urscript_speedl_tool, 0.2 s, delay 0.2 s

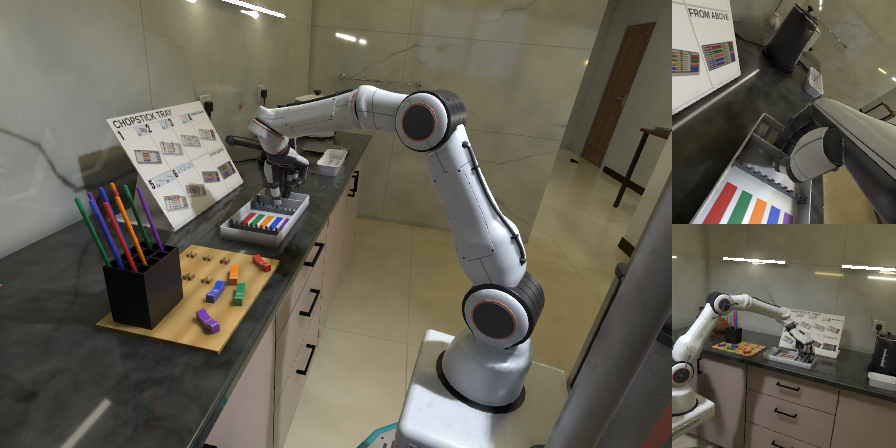R -136 428 1084, 2 100 8, 19 -8 98, 10, tips 21 51 177, 34 83 178, 9 82 178, -15 61 79, -31 60 72. Base. Camera 1309, 4 42 91, 100 -9 0

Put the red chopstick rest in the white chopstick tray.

speedl(in_tool([0.000, 0.005, -0.089, 0.00, 0.00, 0.00]), a=5)
rq_move(234)
set_thumb([0.000, -0.006, 0.000])
set_index([0.000, 0.000, 0.000])
set_middle([0.000, 0.000, 0.000])
set_ring([-0.001, -0.012, 0.037])
set_little([0.005, -0.006, 0.017])
set_base([0.000, 0.000, 0.00])
